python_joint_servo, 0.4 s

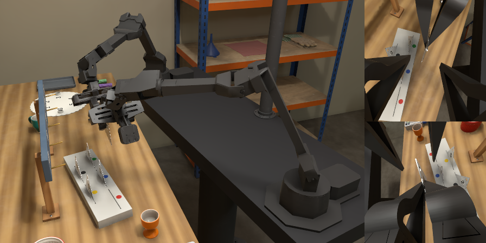R joints 40 38 58 36 61 119, 464 6 178, -1 66 -75, 100 0 -1, 0. L joints 36 29 68 32 64 117, 460 56 189, 0 -58 -81, -100 0 0, 52. Camera 748 990 740, -43 -76 -49, -87 49 1
right.servo_j([0.700, 0.662, 1.005, 0.626, 1.058, 2.082])
right.gripper.move(0.000)
left.servo_j([0.636, 0.513, 1.183, 0.551, 1.109, 2.041])
left.gripper.move(0.052)

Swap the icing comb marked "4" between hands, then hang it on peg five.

right.servo_j([0.607, 0.491, 1.297, 0.765, 0.939, 1.886])
left.servo_j([0.554, 0.322, 1.427, 0.587, 1.108, 1.928])
left.gripper.move(0.066)
